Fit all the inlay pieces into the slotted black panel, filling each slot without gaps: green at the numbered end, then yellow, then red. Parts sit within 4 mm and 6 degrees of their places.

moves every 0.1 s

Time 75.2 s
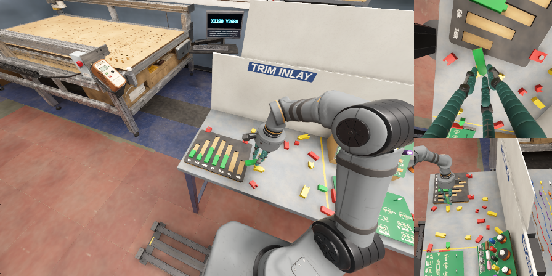C550 R556657348499600500429500571027e572552300

R457500512500451501500
R459500510501454501500
R462500508501459501500
R470502504500469500500
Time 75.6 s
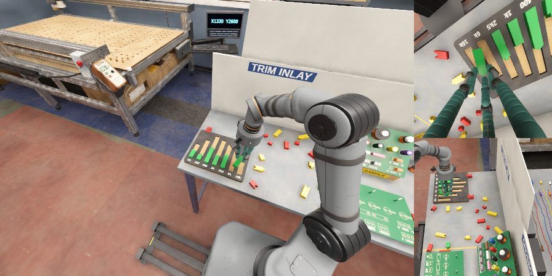C550 R538657352499600500400499508027e562554306

R480504502500479500500
R490506502500489501500
R496506501500496501500
R500504500
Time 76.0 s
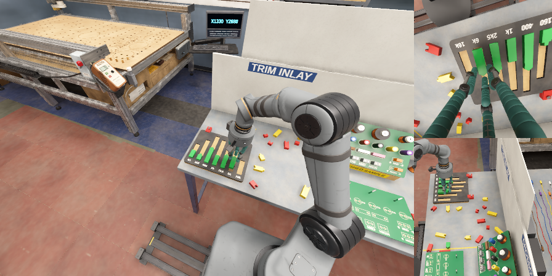C550 R532659353499600499401498488027e557556309

hold
R500501500
hold
hold
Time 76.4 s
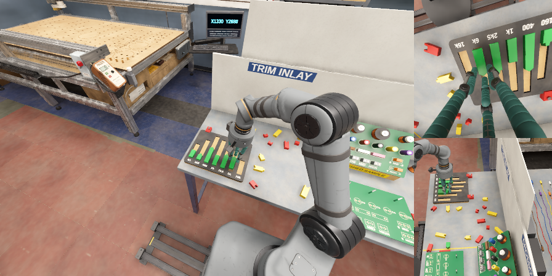C550 R532660353498600499401498488027e558556309

hold
R500500500500499500500
R500501500500498500500
R500503500
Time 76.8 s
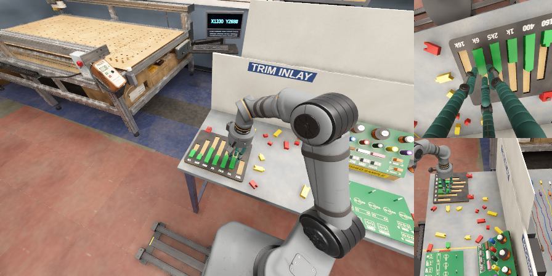C550 R532660353499600499401498486027e557556309

R500506499
R500507499
R500508500
R500508500
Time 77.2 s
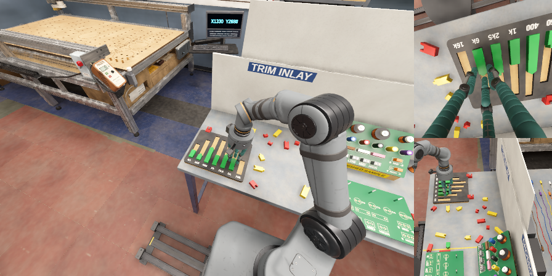C550 R532664353499600499401498486027e557557310

R500507500
R500504500
R500502499
R499500499
